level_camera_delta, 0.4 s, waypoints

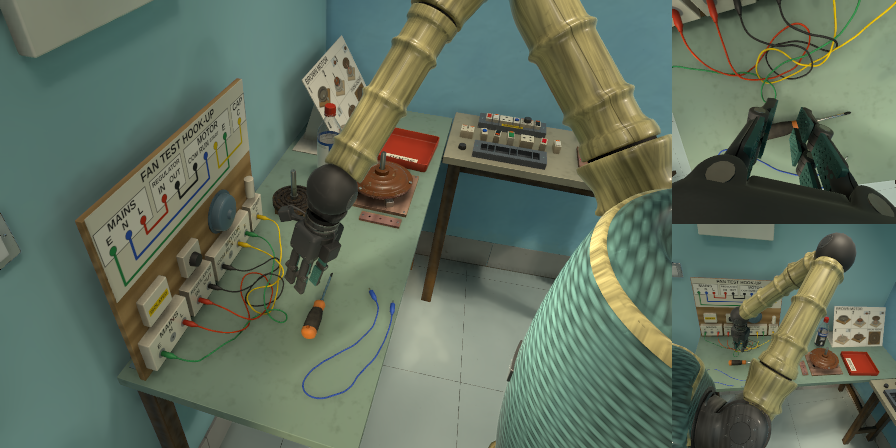R -48 721 690, -23 97 5, 71 13 70, 28. Camera 835, 2 65 76, 100 -2 0

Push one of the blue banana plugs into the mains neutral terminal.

R651522562494547497500
